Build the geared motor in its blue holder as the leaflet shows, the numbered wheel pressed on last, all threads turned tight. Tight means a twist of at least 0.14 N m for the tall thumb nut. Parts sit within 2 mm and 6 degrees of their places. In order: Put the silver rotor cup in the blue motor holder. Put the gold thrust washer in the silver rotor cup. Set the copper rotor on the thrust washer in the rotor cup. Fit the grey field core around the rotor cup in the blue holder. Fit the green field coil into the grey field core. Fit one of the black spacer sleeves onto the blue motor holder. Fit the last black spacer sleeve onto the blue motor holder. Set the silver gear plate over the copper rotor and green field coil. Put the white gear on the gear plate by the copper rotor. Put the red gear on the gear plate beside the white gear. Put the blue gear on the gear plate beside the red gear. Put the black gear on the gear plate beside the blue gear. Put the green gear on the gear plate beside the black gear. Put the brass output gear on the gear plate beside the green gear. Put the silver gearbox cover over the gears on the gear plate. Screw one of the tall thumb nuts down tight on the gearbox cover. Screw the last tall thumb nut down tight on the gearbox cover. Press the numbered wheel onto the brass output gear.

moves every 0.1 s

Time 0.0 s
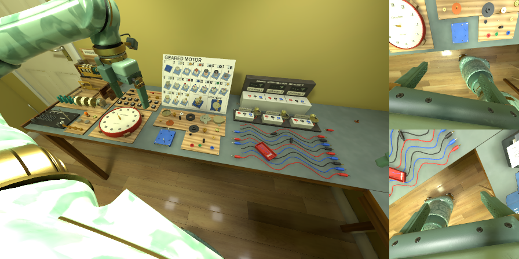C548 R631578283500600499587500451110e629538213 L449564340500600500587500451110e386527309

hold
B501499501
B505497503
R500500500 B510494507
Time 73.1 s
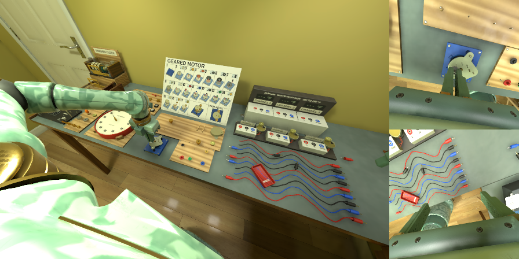C548 R632578283500600499587500451110e629538213 L449623345500600501594500466005e389542313

hold
hold
L500500499500500500510
L500500499500500500506
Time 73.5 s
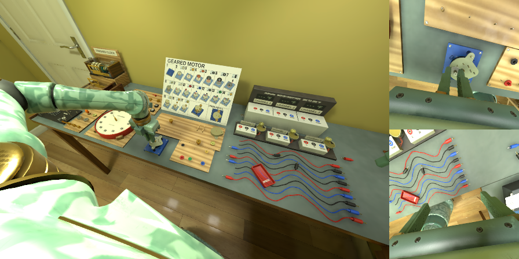C548 R632578283500600499587499451110e630538213 L449623345500600501594500467014e389542313

L501501499
hold
L501497499
L501492499
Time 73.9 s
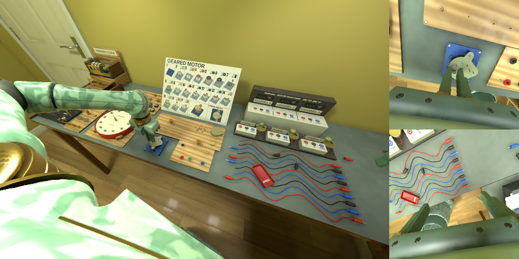C548 R632578283500600499587500451110e629538213 L449623345500600501594500466011e389542313

L508489496
L521490490
L534494484500500500509e518496519
L543497480e527499525
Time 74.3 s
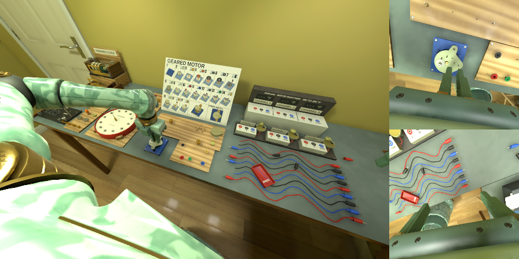C548 R632578283500600499587499451110e629538213 L459619340500600501594500467020e392542316

L547500479e533500528
L548504477
L545508479
L540512481
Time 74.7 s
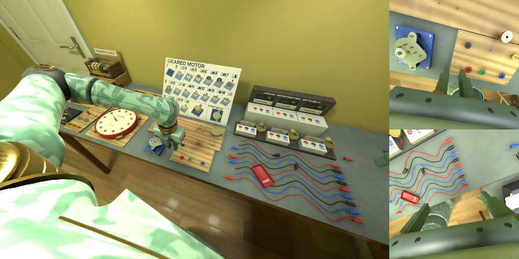C548 R632578283500600499587499451110e629538213 L478622332500600501594500467020e408543328

L531512485
L520509490
L510505494
L503502498
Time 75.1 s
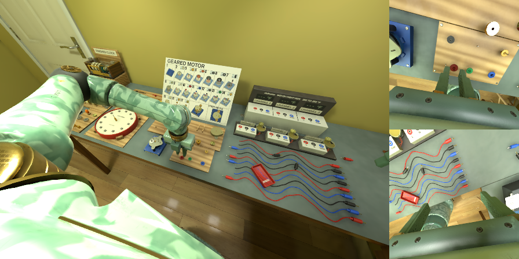C548 R632578283500600499587500451110e629538213 L486625328500600501594500467020e418545333

hold
hold
hold
L500505500
L500510500
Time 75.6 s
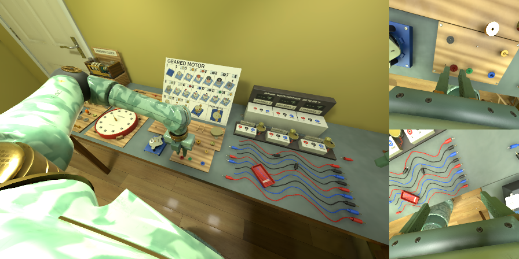C548 R632578283500600499587500451110e629538213 L486626328500600501594500467020e418546333

L500512499
L500511499
L499507500
L499504500
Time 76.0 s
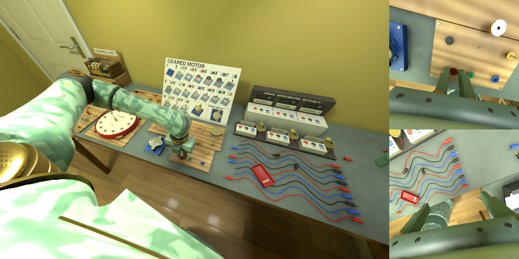C548 R632578283500600499587500451110e629538213 L486630328500600500594500466020e419548333

hold
hold
L500499500500500500480
hold
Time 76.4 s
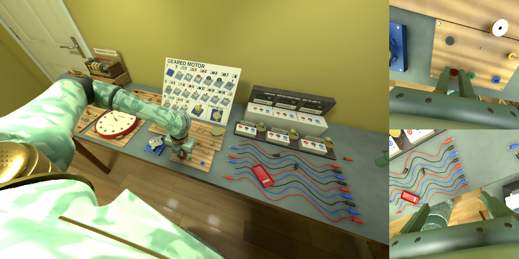C548 R632578283500600499587500451110e629538213 L486631328500600501594500467018e419548333

hold
hold
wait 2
L500493499
L498485500
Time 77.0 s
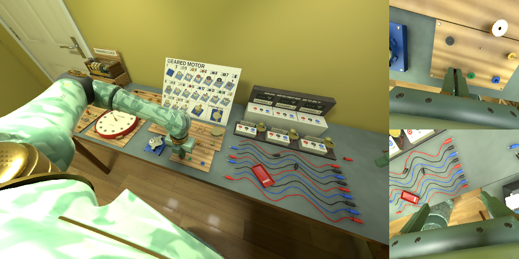C548 R632578283500600499587500451110e629538213 L486630328500600500594500466005e419548333

L491475505
L481469511
L468473519
L458482525
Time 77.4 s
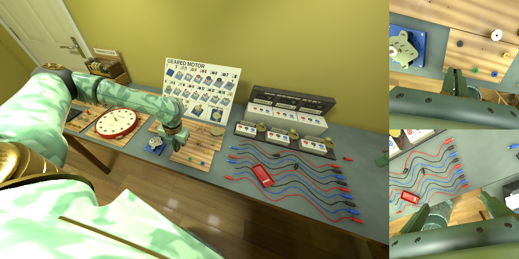C548 R632578283500600499587500451110e629538213 L479619333501600501594500466005e409542329

L452492529
L451497529
L454500527
L459501524
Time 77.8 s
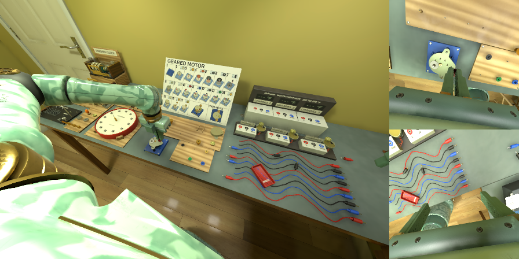C548 R632578283500600499587500451110e629538213 L459617344501600500594500467005e394541318

L472504517
L484507510
hold
L498502500
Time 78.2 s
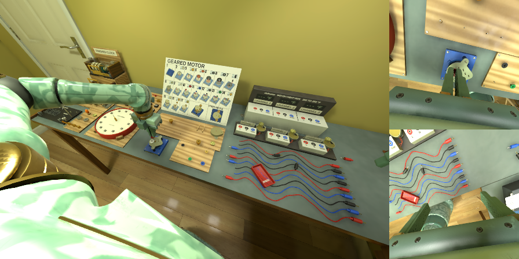C548 R632578283500600499587500451110e629538213 L451619349500600500594500467005e391542315

hold
hold
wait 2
L501501500
L501502500
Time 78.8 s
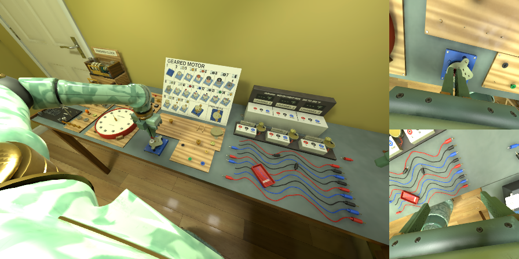C548 R632578283500600499587500451110e629538213 L451619349500600501594500467005e391542315

L500504500
L499504499
L499504499
L500505499
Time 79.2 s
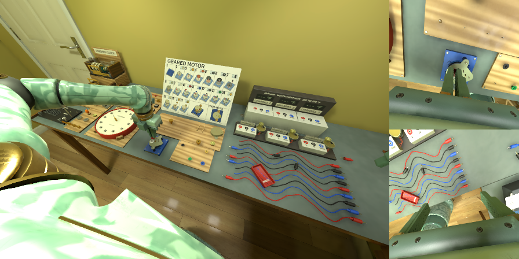C548 R632578283500600499587500451110e629538213 L451620350500600501594500467005e391542315

L500500500
hold
hold
hold
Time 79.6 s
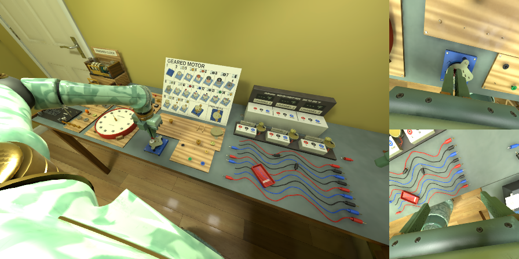C548 R632578283500600499587500451110e629538213 L451620350500600501594500467005e391542315

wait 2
L500500499
hold
L499499499
L499500499
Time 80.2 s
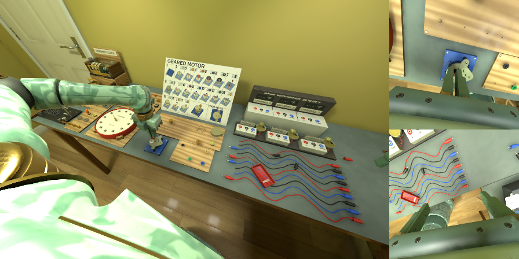C548 R632578283500600499587500451110e629538213 L451620349500600501594500467005e391542315

L500502499
L500504499
L500505500
L500504500
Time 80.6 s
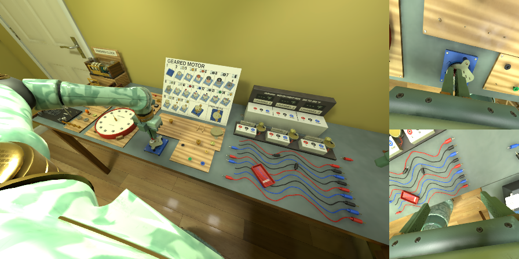C548 R632578283500600499587500451110e629538213 L451622349500600501594500467005e391542315

hold
hold
L500500500500500500510
L500500500500500500506
hold
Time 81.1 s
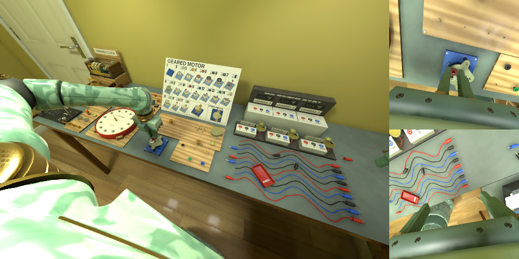C548 R632578283500600499587500451110e629538213 L451622349500600501594500467013e391542316

hold
L500499499
L501494499
L506490496
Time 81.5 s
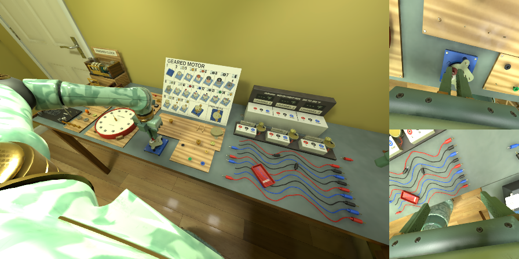C548 R632578283500600499587500451110e629538213 L451621349500600501594500467011e391542315

L519491490
L533496484500500500509
L543499479
L547499477
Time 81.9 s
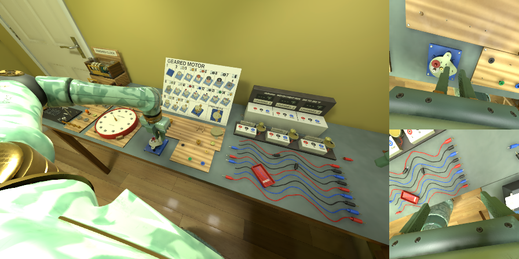C548 R632578283500600499587499451110e629538213 L463619343500600501594500467020e397543321

L548499476
L548500476e541500525
L548501476
L548502476
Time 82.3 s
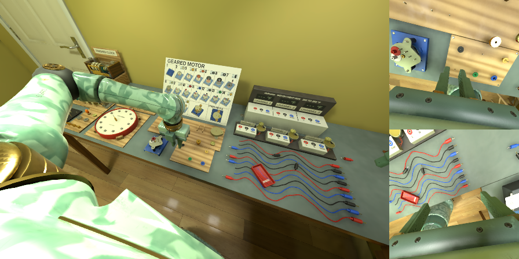C548 R632578283500600499587499451110e629538213 L483619334500600501594500467020e414543331

L547505476
L545508477
L542510479
L535510482
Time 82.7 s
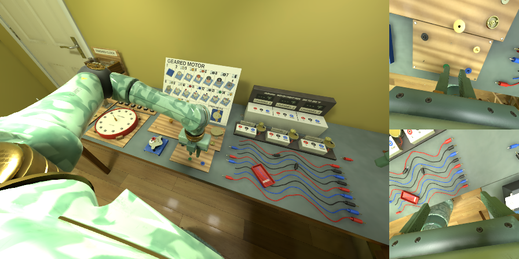C548 R632578283500600499587499451110e629538213 L502623324500600501594500467020e434546337

L524508487
L514505493
L506502497
hold
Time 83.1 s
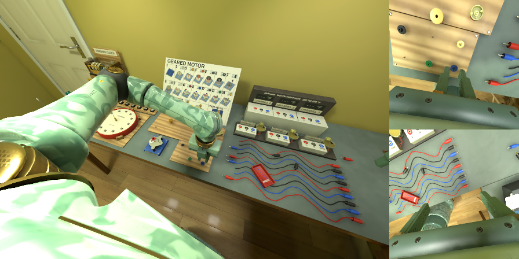C548 R632578283500600499587500451110e629538213 L510625321500600500594500467020e443548338

hold
L499505500
L499510500
L499512500
